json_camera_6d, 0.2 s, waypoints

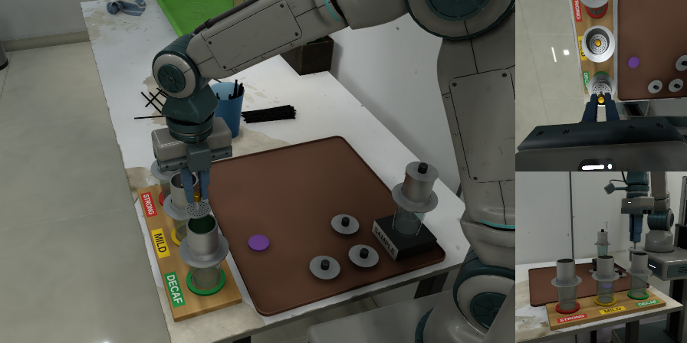R -99 33 799, -2 78 62, 93 -22 30, 13. Camera 743, 2 -78 -63
{"arm": {"position": [-0.099, 0.033, 0.799], "rotation": [-0.376, -0.583, 0.720, 0.927, -0.223, 0.303], "gripper": 0.013}}

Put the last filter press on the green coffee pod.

{"arm": {"position": [-0.094, 0.044, 0.791], "rotation": [-0.375, -0.585, 0.719, 0.927, -0.222, 0.303], "gripper": 0.010}}
